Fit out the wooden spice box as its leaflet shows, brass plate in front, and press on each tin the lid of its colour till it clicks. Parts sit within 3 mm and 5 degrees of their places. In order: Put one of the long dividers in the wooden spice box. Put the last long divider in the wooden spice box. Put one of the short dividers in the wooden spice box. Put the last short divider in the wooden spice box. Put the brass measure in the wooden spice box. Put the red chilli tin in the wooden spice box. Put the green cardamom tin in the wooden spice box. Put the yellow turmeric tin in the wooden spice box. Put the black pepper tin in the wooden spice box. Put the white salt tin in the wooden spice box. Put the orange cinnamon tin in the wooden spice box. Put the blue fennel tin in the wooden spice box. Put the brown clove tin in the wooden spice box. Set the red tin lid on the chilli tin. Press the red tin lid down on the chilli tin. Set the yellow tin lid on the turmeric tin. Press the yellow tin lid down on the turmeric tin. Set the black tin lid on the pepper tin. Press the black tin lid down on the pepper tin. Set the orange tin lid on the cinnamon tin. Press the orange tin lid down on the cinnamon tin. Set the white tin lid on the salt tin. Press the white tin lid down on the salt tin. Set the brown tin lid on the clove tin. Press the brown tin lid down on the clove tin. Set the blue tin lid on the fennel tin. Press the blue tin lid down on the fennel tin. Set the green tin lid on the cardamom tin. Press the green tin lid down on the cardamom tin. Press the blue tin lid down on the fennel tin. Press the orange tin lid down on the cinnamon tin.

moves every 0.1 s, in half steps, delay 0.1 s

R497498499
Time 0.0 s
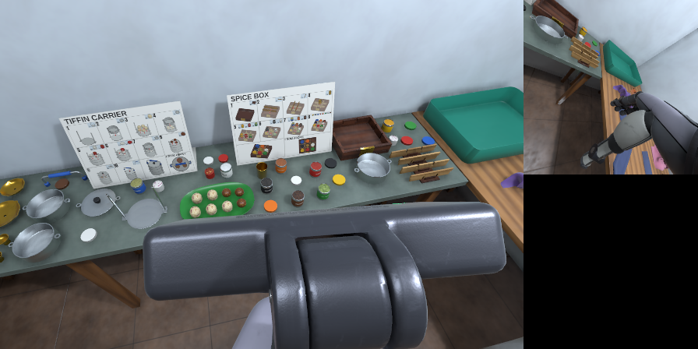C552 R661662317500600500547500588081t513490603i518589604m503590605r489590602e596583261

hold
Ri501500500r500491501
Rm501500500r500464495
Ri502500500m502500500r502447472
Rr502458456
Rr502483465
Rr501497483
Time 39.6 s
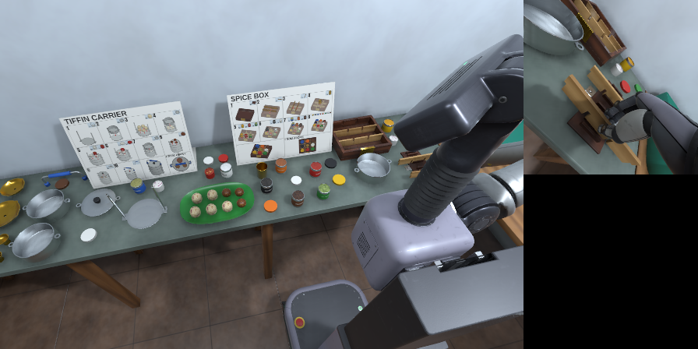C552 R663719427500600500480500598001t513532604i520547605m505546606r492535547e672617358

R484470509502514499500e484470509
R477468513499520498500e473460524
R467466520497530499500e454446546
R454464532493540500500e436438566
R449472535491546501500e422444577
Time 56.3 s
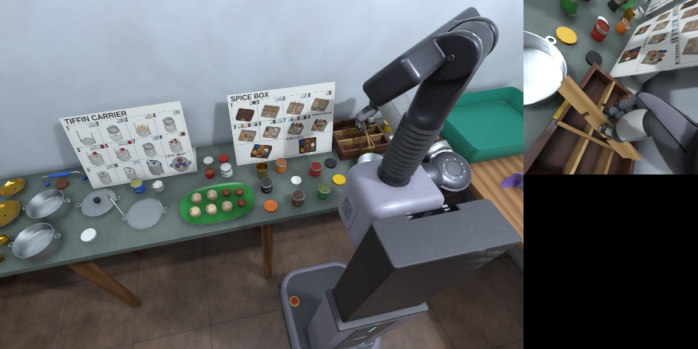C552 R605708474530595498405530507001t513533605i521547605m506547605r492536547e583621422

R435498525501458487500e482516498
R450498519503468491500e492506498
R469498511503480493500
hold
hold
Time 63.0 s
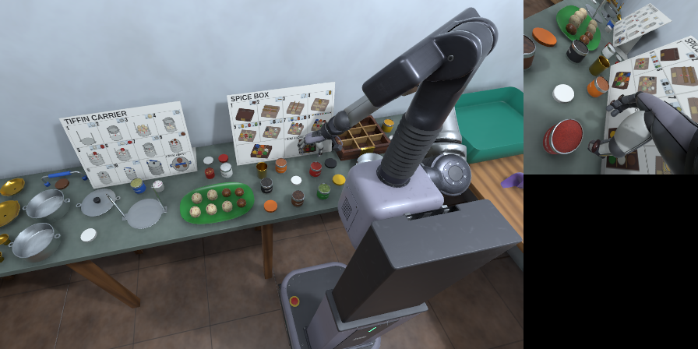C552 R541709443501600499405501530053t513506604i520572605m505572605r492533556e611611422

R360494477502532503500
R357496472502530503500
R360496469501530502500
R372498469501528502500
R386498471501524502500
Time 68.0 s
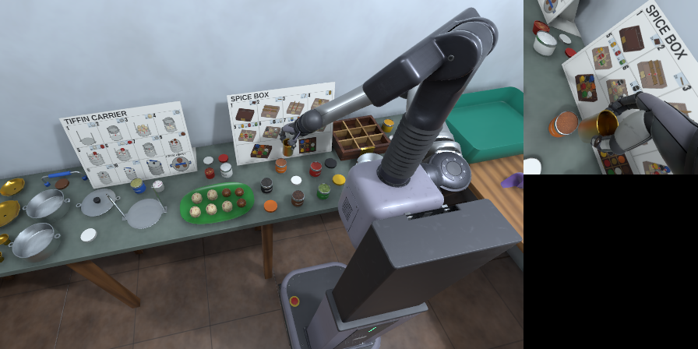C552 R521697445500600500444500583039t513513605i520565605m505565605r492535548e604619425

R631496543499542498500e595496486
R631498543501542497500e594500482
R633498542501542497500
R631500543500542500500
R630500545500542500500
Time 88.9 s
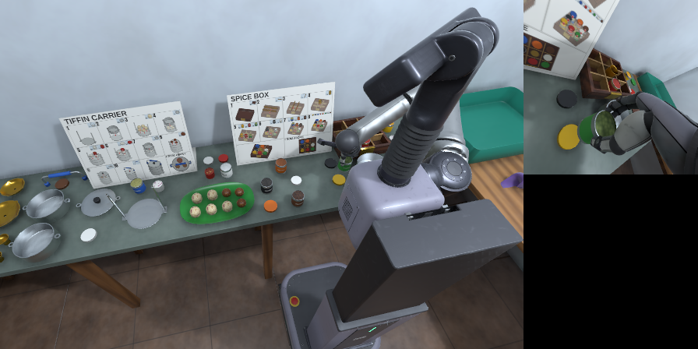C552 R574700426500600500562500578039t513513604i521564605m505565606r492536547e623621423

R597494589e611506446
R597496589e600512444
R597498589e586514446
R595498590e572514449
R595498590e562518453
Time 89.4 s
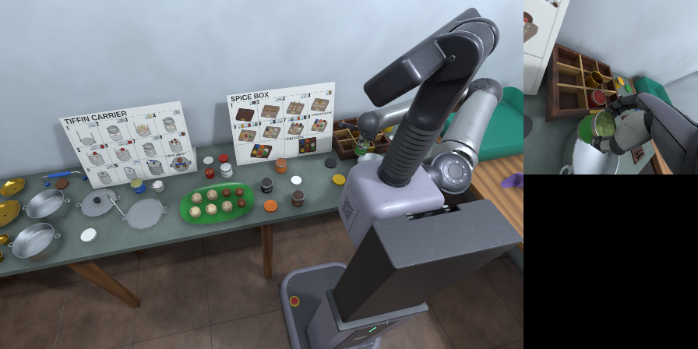C552 R594698445499600500562501578039t513513604i521564605m505565606r492536547e646622412

R594498588
R591498583
R581498576
R568498565
R555498552
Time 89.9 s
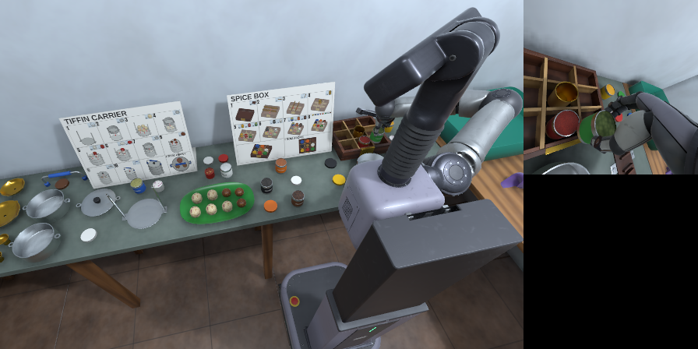C552 R615698464500600500562501578039t513513604i521564605m505565606r492536547e656625404

R539496536
hold
hold
hold
R497498499
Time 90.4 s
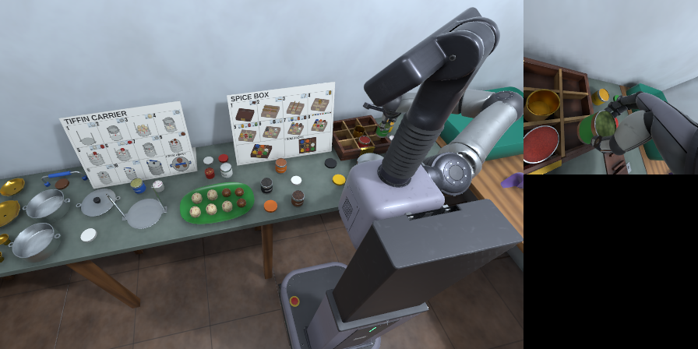C552 R621698470500600500562500578039t513513604i521564605m505565606r492536547e658625403

hold
R497502499
R498518497
R498536497
R498554497
R499564498
R497564499
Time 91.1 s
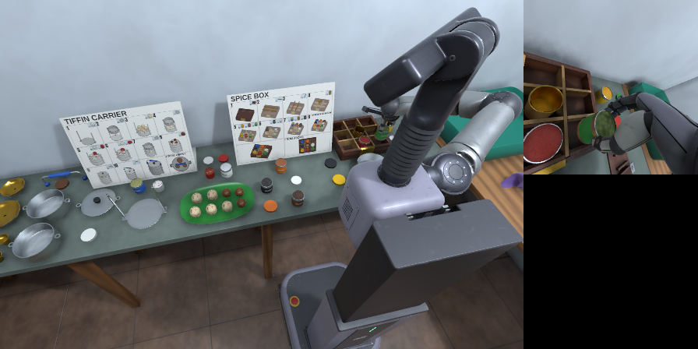C552 R621703470500600500563500578039t513513604i521564605m505565606r492536547e657626404

R499558498e488524518
R499542498
R499530498
hold
hold
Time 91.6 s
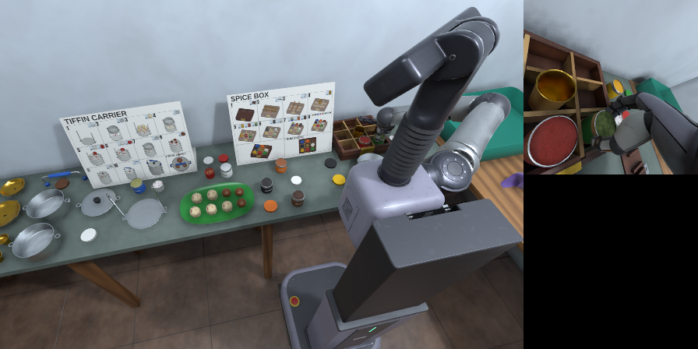C552 R621714470500600500563500578039t513513604i521564605m505565606r492536547e654630408

R499502498
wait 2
Rt500508499i499496499m500496499
R499500498t501500500i500499500m500499500
Rt500498500i500502500m500501500
Rt500498500i500503500m500503500
Rt500497500i500504500m500504500
Rt500496500i500505500m500505500r500499502
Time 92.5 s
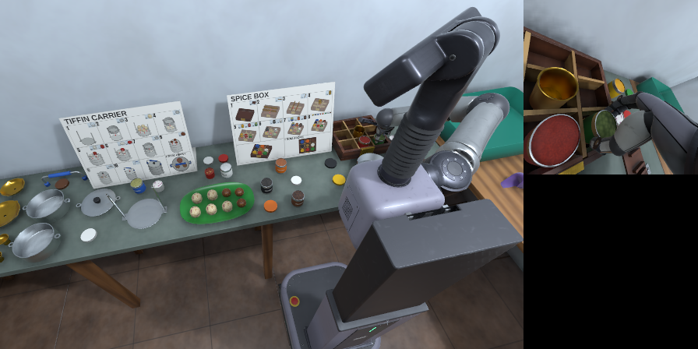C552 R621715470500600500562500578044t512510604i521567605m505568606r492536547e654631408

Rt500497500r500499504
Rt500499500i499502500r500498505
Rr500499505
Rr500500504
R497496499r500500503
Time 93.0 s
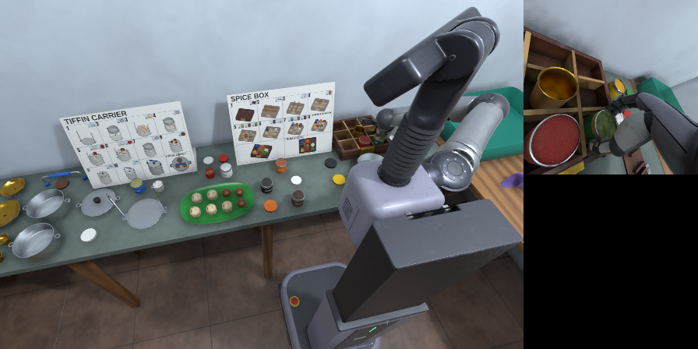C552 R621715470500600500562500578051t512507604i520571605m506572606r492534552e654631408

hold
hold
Rm500499500
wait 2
R499480498
R500460500t500498500i500502500m500502500
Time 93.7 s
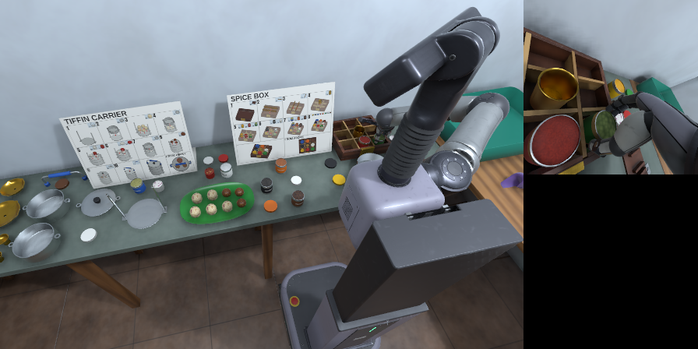C552 R621715470500600500562500578051t512507604i520571605m506571606r492534555e654630408

R510450515
R521454531
R539472558
R552490576
R559506586499500498500
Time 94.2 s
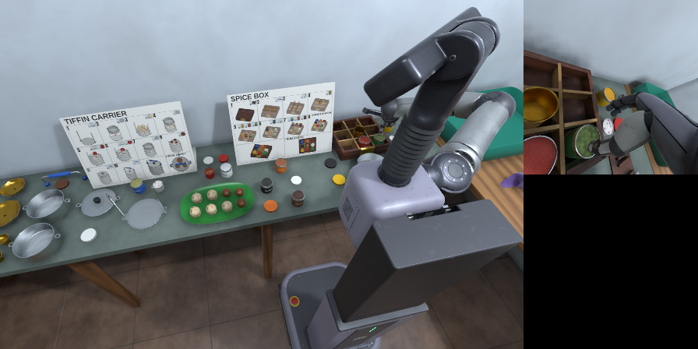C552 R624707474500600500562500578054t512506604i520573605m506573606r492534555e655628406

R559510586
R553510578
R547506569
R538506556
R530504545e482522517
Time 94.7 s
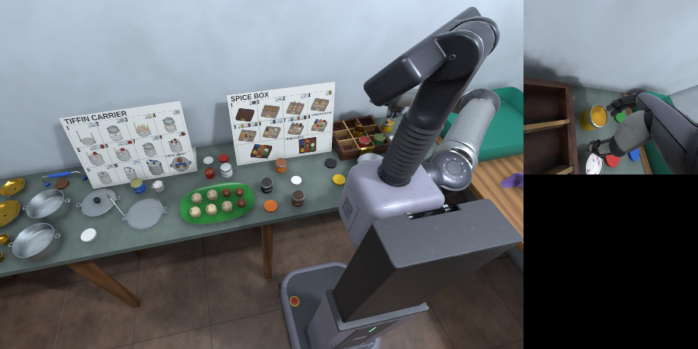C552 R637709493500600499562501578055t512506604i520573605m506573606r492534555e649630412

R518502526
hold
hold
hold
R500530500
R501558502t500504500i500496500m500496500
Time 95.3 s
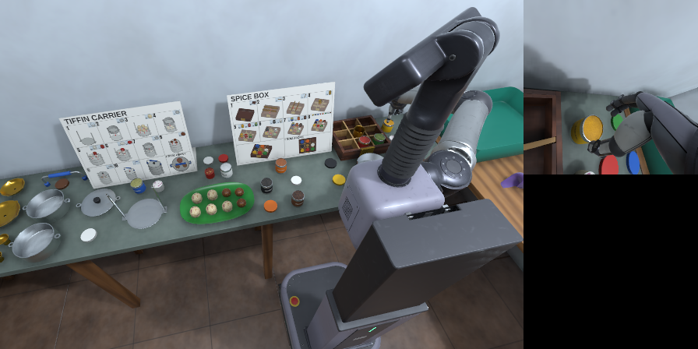C552 R640710498500600500562500578055t512506604i520573605m506573606r492534555e647633414

R501562502t500505500i500495500m500495500
R500540500t500505500i500495500m500495500
Rt500505500i500495500m500494500
Rt500504500i500495500m500494500
Rt500499500i500495500m500494500
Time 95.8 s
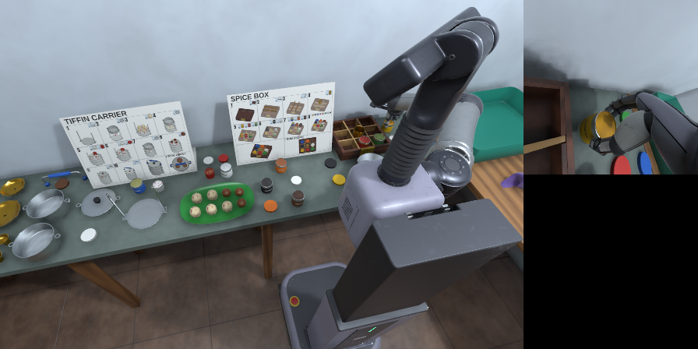C552 R640719498500600500562500578044t512510605i520567605m506567606r492534555e644637417

Rt500502500i500499500m500498499
Rt501509499i500498499m500497498r500500499
Rt501516498i500496499m500495498r500500497
Rt501516498
Rt501516498i499493500m499492499r500500498
Ri499493499r500500498
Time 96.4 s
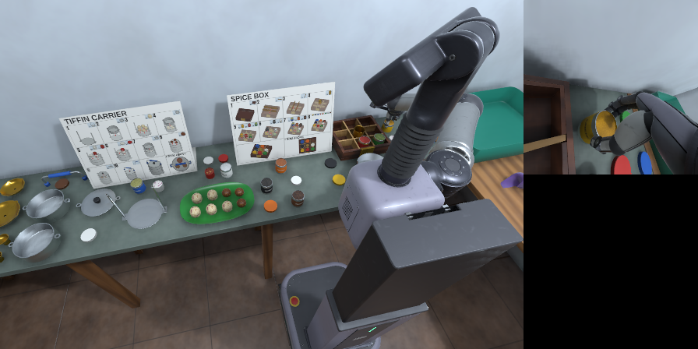C552 R640719498500600500562500578040t513512604i520565605m506565605r492534553e644637417

Rm500491498r500500498
R499490498r500500498
R499476498
R495452496500498500500r500500498
R490426492500496500500
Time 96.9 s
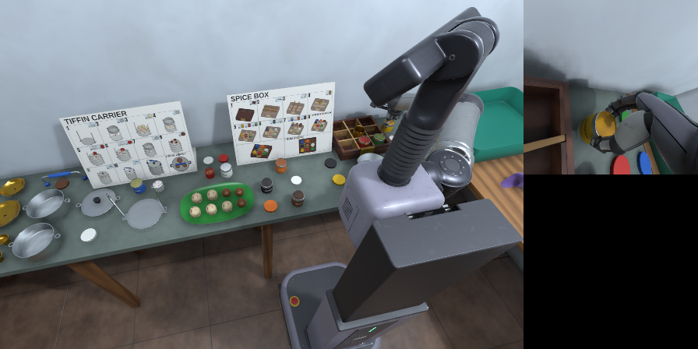C552 R640718498500600500562500578040t513512605i520564605m506565606r492534550e644636416

R473408482500488500500
R454400468500478500500r500501499e542458459
R432406454500470500500e545460452
R414420442500464500500
R402440434500462500500r500501499
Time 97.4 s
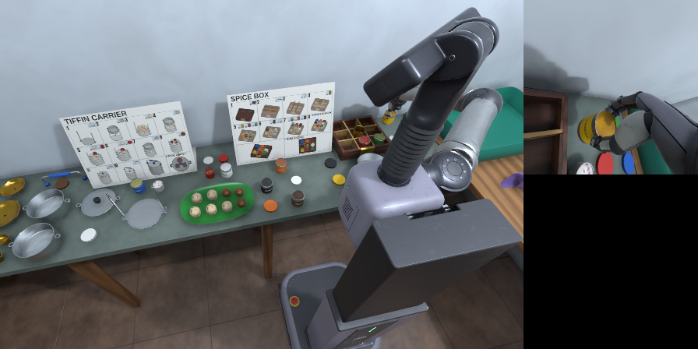C552 R634701494500600500554500584040t513512605i520564605m506565606r492535548e651628410

R394460430500460500500
R392478426500460500500
R390490425498460501500
R390500425498462501500e501494497
R390508427498462501500e495498506
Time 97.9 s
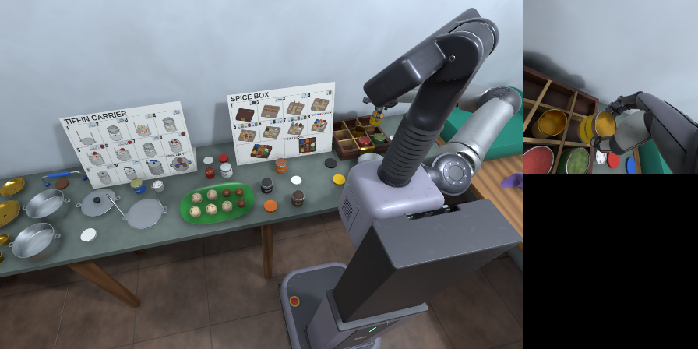C552 R614693480500600500529499596039t513512605i520564605m506565606r492536547e655623405

R398514432500464500500
R407518438500466500500
R421518448500472500500
R436518456498478501500
R455514470498484501500
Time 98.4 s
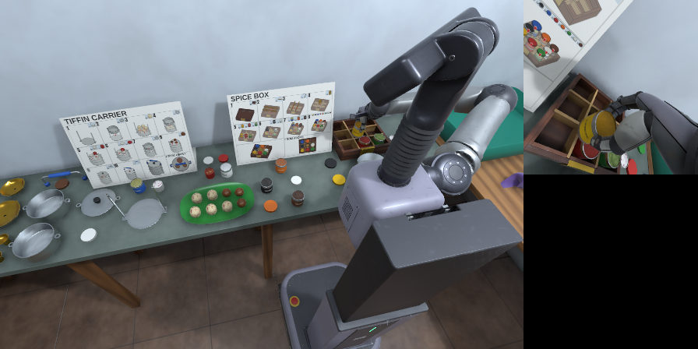C552 R593696466501600500504499600039t513512605i520564605m506565606r492536547e653623407

hold
R490502492
hold
hold
hold
R497518499
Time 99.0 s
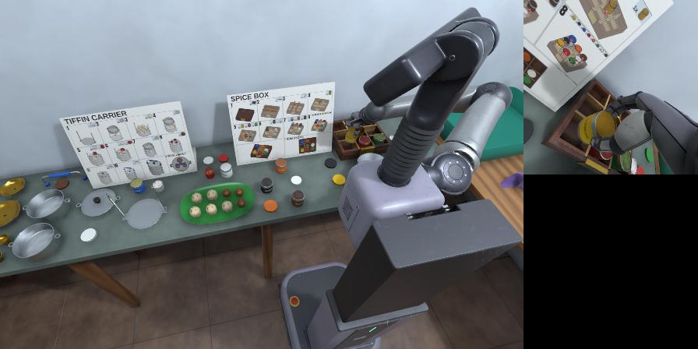C552 R588698463500600500497500600039t513512605i520564605m506565606r492536547e651622409

R498538501501500497500
R497558499
R497564499t500515497r499501499
R497564499
R499558498
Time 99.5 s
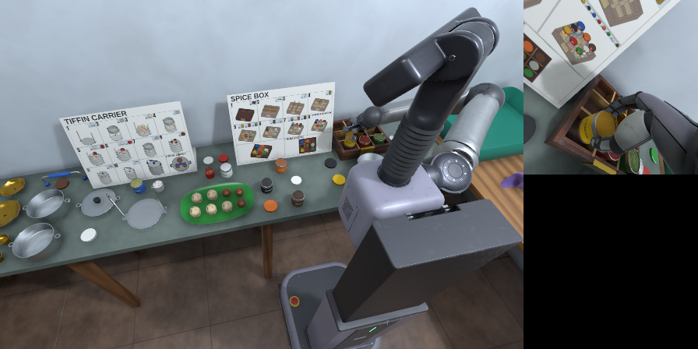C552 R588706463501600500497500600039t513512605i520564605m506565606r492536547e648625412

R499544498
R499532498
hold
hold
R499500498
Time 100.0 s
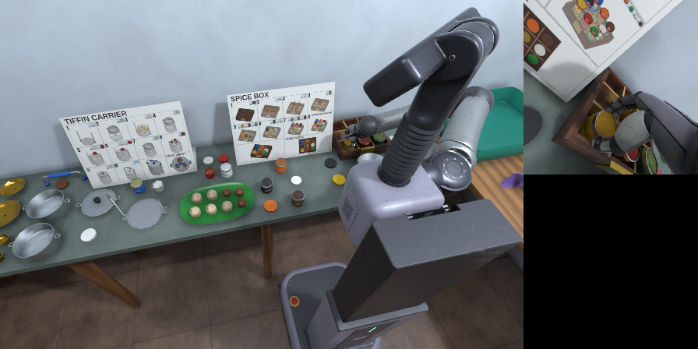C552 R588715463501600500497500600040t512512604i520564605m506564605r491537546e646629414

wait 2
Rt500508499i500497500m500496499
R499498498t500499500i500499500m500499500
Rt500499500i500501500m500501500
Rt500498500i500503500m500503500
Rt500497500i500504500m500504500
Rt500496500i500505500m500505500r500499502
Rt500498500r501498505
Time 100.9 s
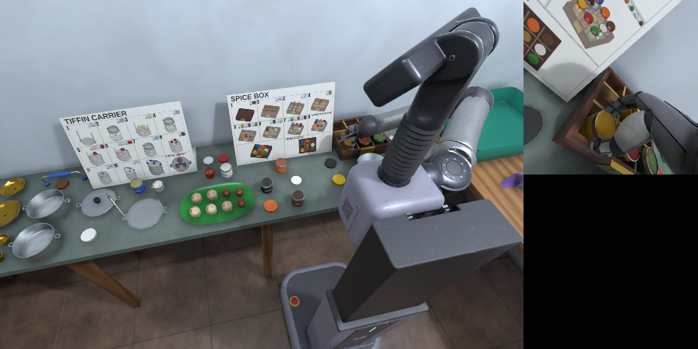C552 R588715463501600500497500600047t512508604i520568605m506568605r491536546e646629414

Rr501498506
R499488498r500498505
R499470498r500499504
R487454492500496500500t500499500i500503500m500502500
R465448480499488503500e504482492
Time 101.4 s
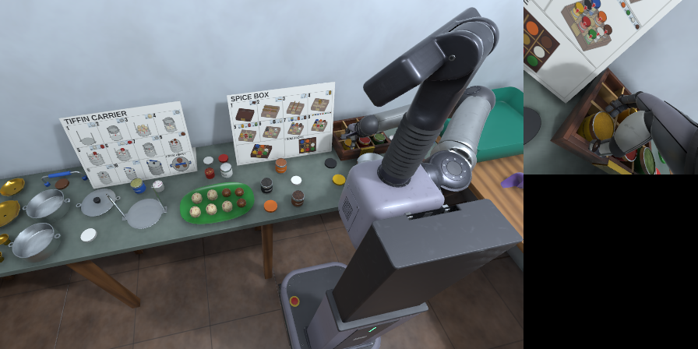C552 R588713463501600500497500600051t512507604i520571605m506571605r492533554e646629414

R434458463499478503500r500500501
R406476448499468503500
R388492439501462502500
R379502433500460500500
R376504432500458500500
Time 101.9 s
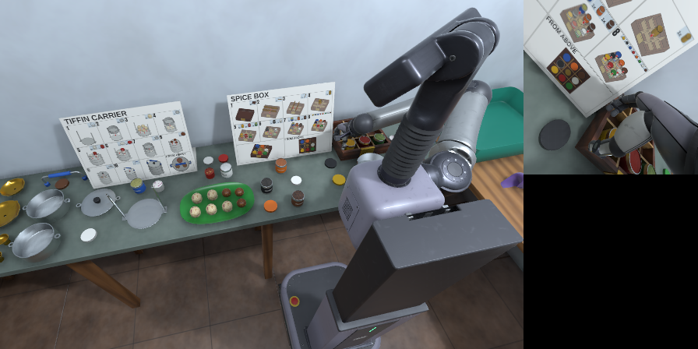C552 R572707454500600500479500598054t512506604i520573605m506573605r492533555e643625416

R375504430500458500500
R376504432500458500500
R375506430500458500500
R376506432500458500500
R376504432498458501500
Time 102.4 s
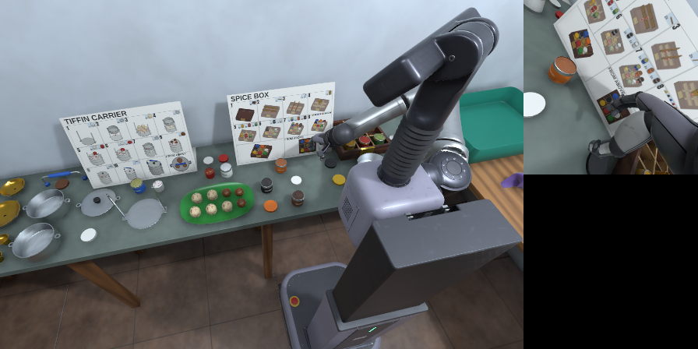C552 R547708441501600500451500587054t512506604i520573605m506573605r492533555e625625424

R378504431498458501500e405514517
R378504431498458501500
R378504431501458502500
R379504433501460502500
R383504435501462502500
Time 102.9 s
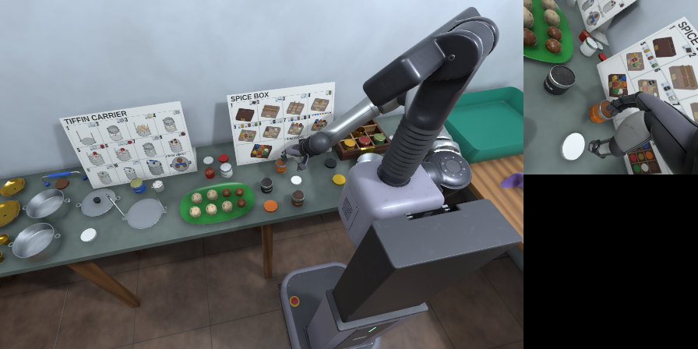C552 R522709427500600500427500569054t512506604i520573605m506573605r492533555e604627427

R393502440500464500500
R410502450500470500500
R429500459500474500500
R449500472499482503500
R472500483
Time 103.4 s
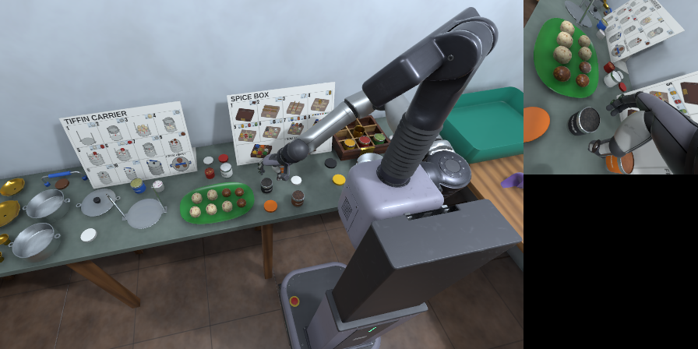C552 R502710416501600500414501550054t512506604i520573605m506573605r492533555e586628424

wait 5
R502500499
hold
hold
R500500500
R500500500
